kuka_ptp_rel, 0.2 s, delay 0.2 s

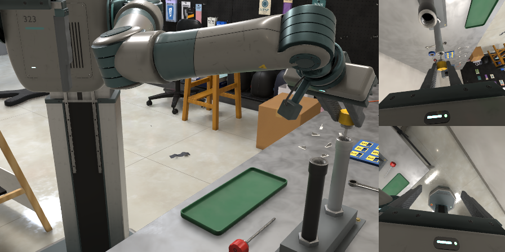R joints 113 2 -90 74 -68 97 -107, 596 91 326, 0 0 -100, 0 -100 0, 128. L joints 87 -4 75 66 51 87 71, 549 654 246, -56 52 -65, -69 -73 1, 31. Torso joints 700. Camera 1237 353 506, -93 1 -37, 1 100 0

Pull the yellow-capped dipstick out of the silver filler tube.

R: PTP_REL {A1 -0.01, A2 -0.05, A3 -0.01, A4 -0.10, A5 -0.01, A6 0.02, A7 -0.05}
L: PTP_REL {A1 3.93, A2 1.41, A3 -1.72, A4 -3.71, A5 -2.11, A6 3.14, A7 -1.35}
L: GRIP(0.4)
